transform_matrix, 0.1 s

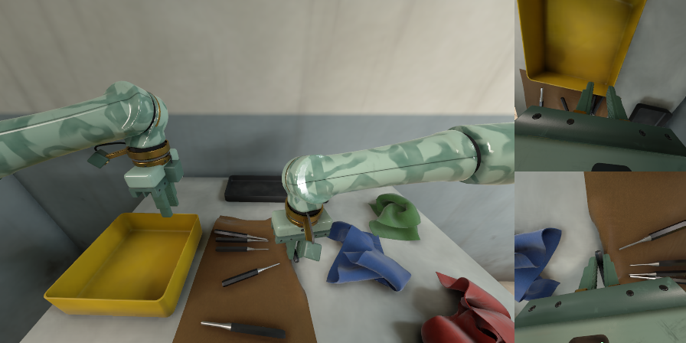R 469 -88 874, 1 -1 -100, -16 99 -1, 12. L 517 200 971, 0 0 -100, 100 0 0, 24. Base. Head 0 32. Camera 226 0 1244, 85 0 -52, 0 -100 0
right matrix: -0.987 -0.160 0.008 0.469 -0.160 0.987 -0.005 -0.088 -0.007 -0.006 -1.000 0.874; gripper: 0.012
left matrix: 0.000 1.000 0.001 0.517 1.000 0.000 0.003 0.200 0.003 0.001 -1.000 0.971; gripper: 0.024
base: 0.000 0.000 0.000
head: 0.000 0.551

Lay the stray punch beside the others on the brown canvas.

right matrix: -0.993 -0.118 0.008 0.466 -0.118 0.993 -0.001 -0.090 -0.007 -0.002 -1.000 0.866; gripper: 0.009
head: -0.002 0.551
